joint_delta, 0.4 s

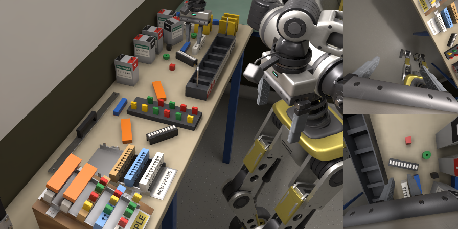R joints 97 133 -98 116 -85 85 -67, 160 -525 943, 12 14 -98, 76 -65 0, 34. L joints -5 128 39 112 -42 100 -138, 298 272 1222, 0 0 -100, 0 -100 0, 110. Torso joints 423. Base. Camera 688 782 1735, -24 -73 -64, -95 32 0

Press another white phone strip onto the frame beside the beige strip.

R487526493344526500316500 L500504502493503504497500 T496
